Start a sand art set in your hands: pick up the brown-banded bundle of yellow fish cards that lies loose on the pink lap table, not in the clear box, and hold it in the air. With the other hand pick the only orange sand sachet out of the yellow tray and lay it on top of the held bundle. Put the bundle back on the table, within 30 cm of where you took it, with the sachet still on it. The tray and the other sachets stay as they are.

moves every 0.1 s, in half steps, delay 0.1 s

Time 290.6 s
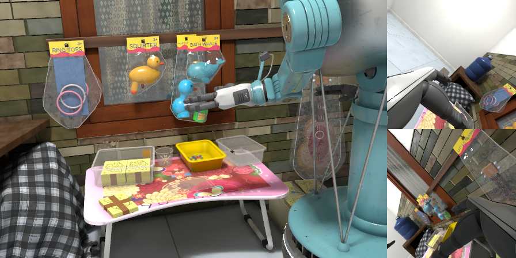C517 R607568567406503466466495594096t515488623i521606624m504606625e687520518 L505554515431515571569485571096t515512623i521394624m504394625e554505442

hold
R500506500e508502507 L500506500e480506501
R499520498e520512521 L500520500e448520504
R502538499497500499500e525524532 L500536500497500499500e450532507
R502550499e520532535 L500548500e476536510
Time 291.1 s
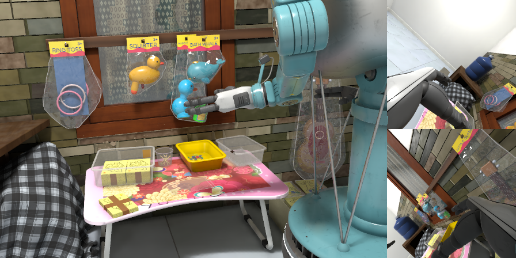C517 R607571566406503466466495594096t515488623i521606624m504606625e688522520 L505557515431516571569486571096t515512623i521394624m504394625e550507442

R500552500e513536534 L500550500e495536512
R500546500e511536530 L500548500e498534510
R500540500e515532526 L500540500e497532508
R501532502e517530525 L500532500e496528506
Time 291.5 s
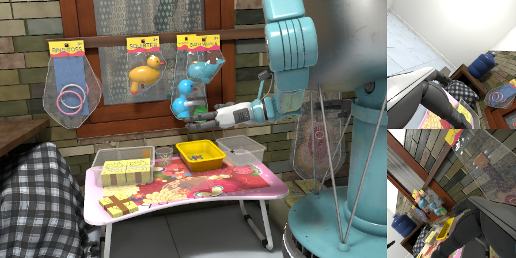C517 R608582566406503466466496594096t515488623i521606624m504606625e692529527 L505568514431517571569486571096t515512623i521394624m504394625e546515445

R499522503503500501500e521524523 L499522503503500501500e495524503
R499506503e516512519
Re507502510
hold
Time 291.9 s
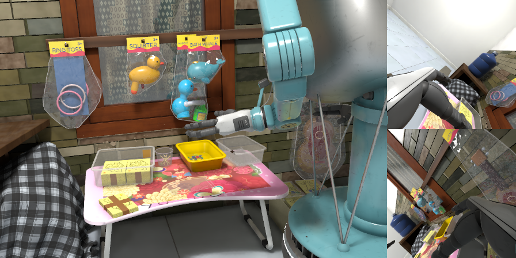C517 R607585567406503466466494594096t515488623i521606624m504606625e696534532 L505571515431515571569485571096t515512623i521394624m504394625e545520446

hold
hold
L499500503503504501500
L499500507506510499500
L497498513511520499500
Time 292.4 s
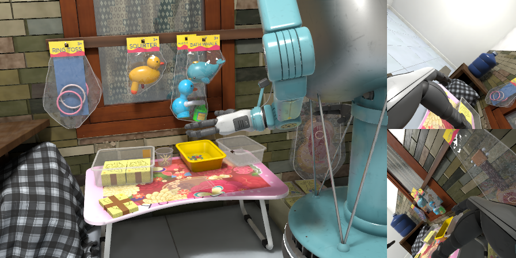C517 R607585567406503466466494594096t515488623i521606624m504606625e696533532 L505571515432515572570485570096t515512623i521394624m504394625e545520446

L494496519516530501500
L492496529521542501500
L490496534522552500500
L490496538524562499500
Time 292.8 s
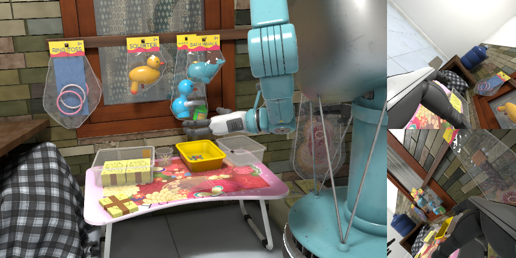C517 R607585567406503466466495594096t515488623i521606624m504606625e696533532 L505570520449506586583478551096t515512623i521394624m504394625e536517444

L490498543525568496500
L493500544520570495500
L496504540513570495500
L497510538506572495500e397478550
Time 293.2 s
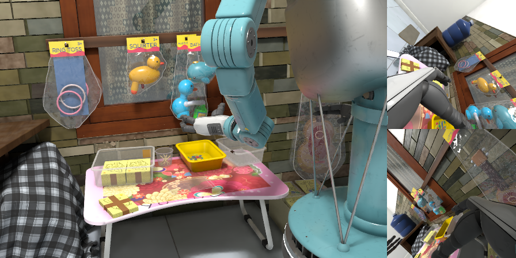C517 R607585567406503466466495594096t515488623i521606624m504606625e696533532 L505569529494490599596472503096t515512623i521394624m504394625e515513447

L497518535498572492500e401474557
L497526529487570493500
L493532521478566496500
L488538515468560498500
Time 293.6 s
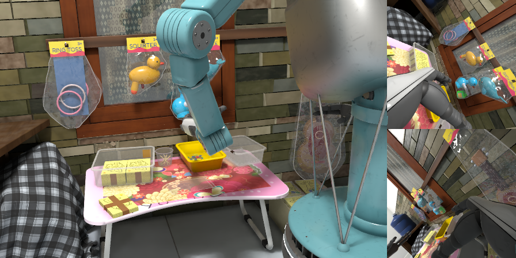C517 R607585567406503466466495594096t515488623i521606624m504606625e696534532 L506573536545490589583467455096t515512623i521394624m504394625e495508458

L484546508459554503500
L475554499450546507500
L467558492444536513500
L457558486437524518500
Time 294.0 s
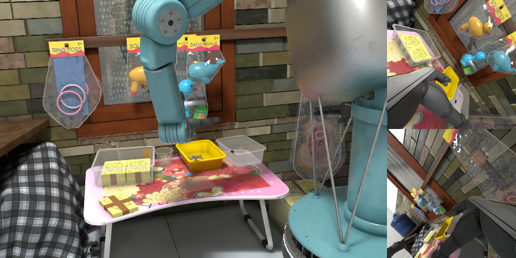C517 R607585567406503466466495594096t515488623i521606624m504606625e696533532 L504583537576512564560451437096t515512623i521394624m504394625e482500469

L450556480436514523500
L441552476437504530500
L435550472437496536500
L431542470439486540500
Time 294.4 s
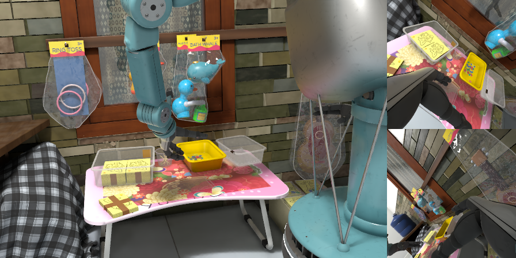C517 R607585567406503466466495594096t515488623i521606624m504606625e696533532 L494597532577549540563436457096t515512623i521394624m504394625e475492477

L431536470444480544500
L430530468449476546500e503510501
L430526468453472548500
L430518472456468551500
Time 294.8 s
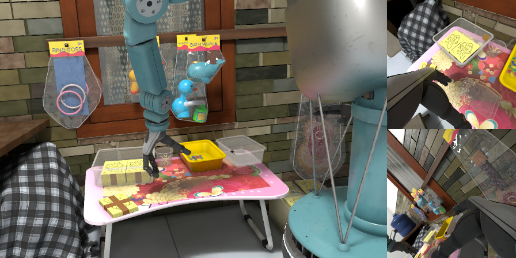C517 R607585567406503466466495594096t515488623i521606624m504606625e696534532 L478606525553582521585448492096t515512623i521394624m504394625e474490479

L435514472462464553500
L436508476466462557500
L441506476469462558500
L445508476474464551500
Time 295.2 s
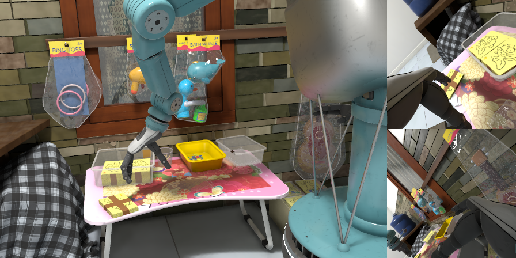C517 R607585567406503466466495594096t515488623i521606624m504606625e696534532 L462609518513599504596486526096t515512623i521394624m504394625e477500480

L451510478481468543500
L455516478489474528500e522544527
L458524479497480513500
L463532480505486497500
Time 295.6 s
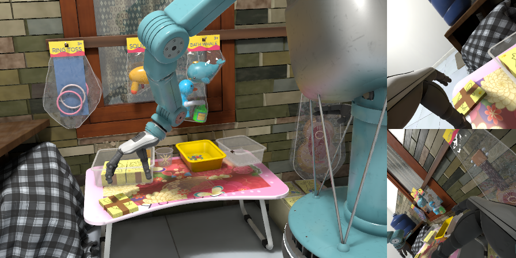C517 R607585567406503466466495594096t515488623i521606624m504606625e696534532 L449611513484598489586519547096t515512623i521394624m504394625e483513485

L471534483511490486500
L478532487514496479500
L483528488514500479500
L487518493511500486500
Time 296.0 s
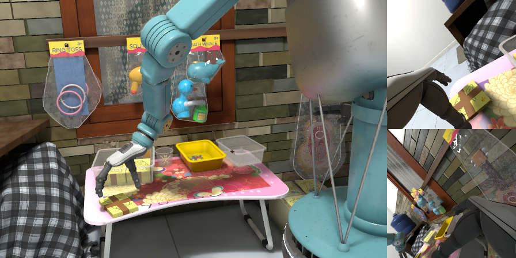C517 R607585567406503466466495594096t515488623i521606624m504606625e696534532 L443618510492600494583510555096t515512623i521394624m504394625e484514486

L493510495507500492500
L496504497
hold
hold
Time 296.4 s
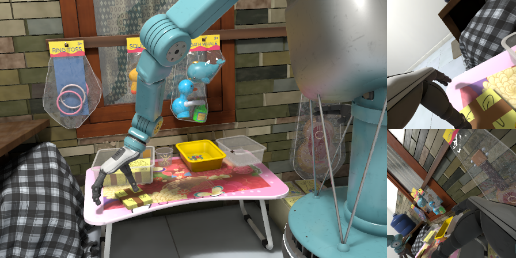C517 R607585567406503466466495594096t515488623i521606624m504606625e696534532 L442621509500600500584500555096t515512623i521394624m504394625e484514485

hold
L505500506
L513502512
L522502521500502500500
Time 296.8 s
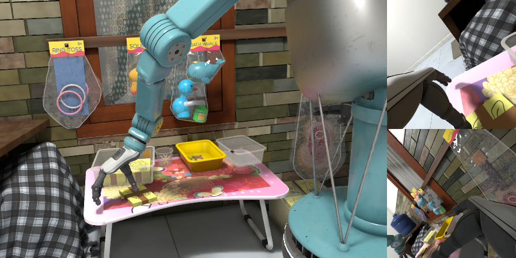C517 R607585567406503466466495594096t515488623i521606624m504606625e696534532 L442621509500600500584500555096t515512623i521394624m504394625e484514486

L529502530500504500500
L533500535500506500500
L533502535
L524502526
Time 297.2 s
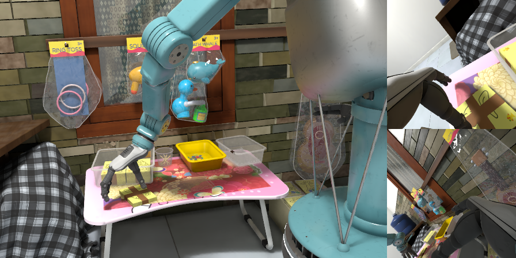C517 R607585567406503466466495594096t515488623i521606624m504606625e696534532 L448621515500600500585500552096t515512623i521394624m504394625e485516487

L515500517500502500500
L508500507
hold
hold
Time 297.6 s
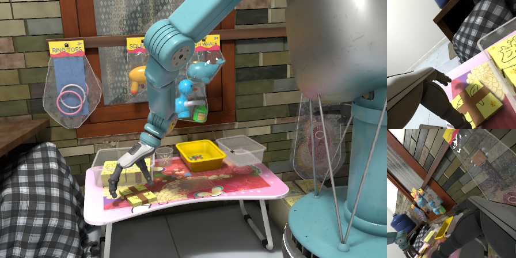C517 R607585567406503466466495594096t515488623i521606624m504606625e696534532 L451621519500600500586500551096t515512623i521394624m504394625e486517488

hold
L504502504t500496501i500505501m500505500
L509504509
L513510513499500498500m500505500
L514514515t500495501i500502501m500501500
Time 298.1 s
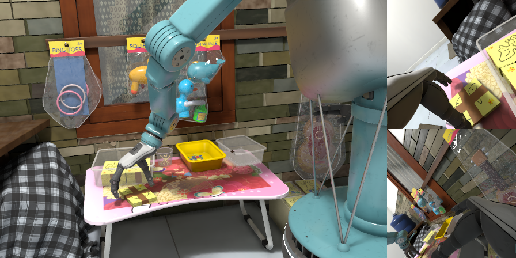C517 R607585567406503466466495594096t515488623i521606624m504606625e696534532 L452622520500600500586500551096t515509624i521399625m504397625e486518488

L513520513t500499500i500501500m500501500
L509524509502498499500i500501500
L504524504
L501520502500500500500i500499500
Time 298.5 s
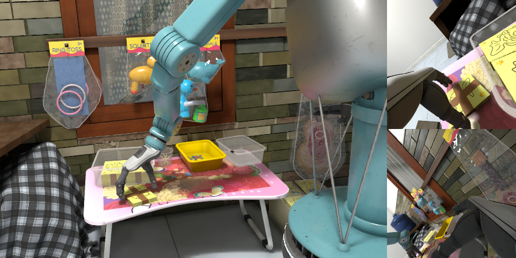C517 R607585567406503466466495594096t515488623i521606624m504606625e696534532 L455626522501600500586499552092t515506624i521401626m504399625e489522491

L500514500i500499500
L499508498
hold
L502504499
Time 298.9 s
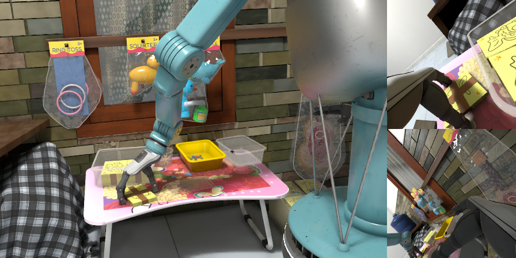C517 R608585567406503466466495594096t515488623i521606624m504606625e696534532 L455628523501600500586500552092t515507624i521400626m504400625e491524493

hold
Lt500496500i500502500m500503500
Lt500494500i500505500m500506500
Lt500494500
Lt500495500i500504500m500506501
Lt500494500i500504500m500506501
